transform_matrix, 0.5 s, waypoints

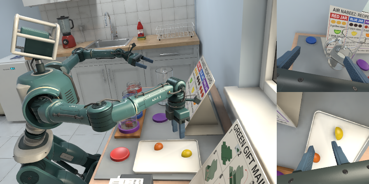R 555 -372 93, 0 1 -100, 14 -99 -1, 44. L 619 253 216, 74 -56 -36, -60 -80 0, 110. Base. Camera 265 -1125 637, 17 90 -39, 96 -24 -12
right matrix: 0.990 0.142 0.000 0.555 0.142 -0.990 0.006 -0.372 0.001 -0.006 -1.000 0.093; gripper: 0.044
left matrix: 0.288 -0.602 0.744 0.619 -0.214 -0.798 -0.563 0.253 0.933 0.003 -0.359 0.216; gripper: 0.110
base: 0.000 0.000 0.000

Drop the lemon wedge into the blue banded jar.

right matrix: 0.980 0.197 0.005 0.564 0.197 -0.980 0.002 -0.428 0.005 -0.001 -1.000 0.063
left matrix: 0.288 -0.602 0.745 0.619 -0.214 -0.798 -0.563 0.253 0.933 0.003 -0.359 0.216
